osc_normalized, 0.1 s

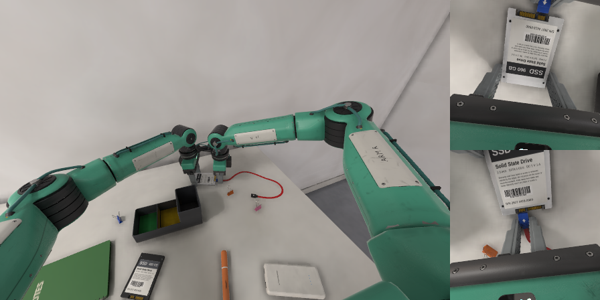R 641 -161 13, 0 0 -100, 95 -31 0, 14. L 681 -64 14, -4 -12 -99, -95 32 0, 69. Base. Head -17 35. Camera 140 -27 531, 78 -24 -58, -29 -96 0

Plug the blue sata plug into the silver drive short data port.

[0.004, 0.012, -0.001, 0.000, 0.000, 0.000, 1.00, 0.000, 0.000, 0.000, 0.000, 0.000, 0.000, -0.07, 0.000, 0.000, 0.000, 0.000, 0.000]
